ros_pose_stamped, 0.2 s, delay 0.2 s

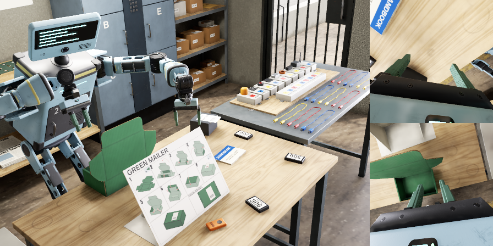R 499 -235 302, 42 -8 -91, -15 -99 2, 40. L 620 305 121, 10 -8 -99, -87 -49 -5, 101. Base. Camera 1739 -1176 1021, -55 71 -44, 81 59 -5
right_pose: {position: {x: 0.4994, y: -0.2352, z: 0.3025}, orientation: {x: 0.973, y: -0.073, z: 0.216, w: 0.025}}
right_gripper: {position: 0.0403}
left_pose: {position: {x: 0.6200, y: 0.3046, z: 0.1214}, orientation: {x: 0.861, y: -0.505, z: 0.063, w: 0.008}}
left_gripper: {position: 0.1012}
base: {forward: 0.0000, left: 0.0000, turn_left: 0.000}

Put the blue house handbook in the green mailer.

right_pose: {position: {x: 0.4999, y: -0.2353, z: 0.3012}, orientation: {x: 0.973, y: -0.074, z: 0.216, w: 0.025}}
left_pose: {position: {x: 0.6486, y: 0.3946, z: 0.1275}, orientation: {x: 0.785, y: -0.619, z: 0.009, w: 0.000}}
left_gripper: {position: 0.1100}
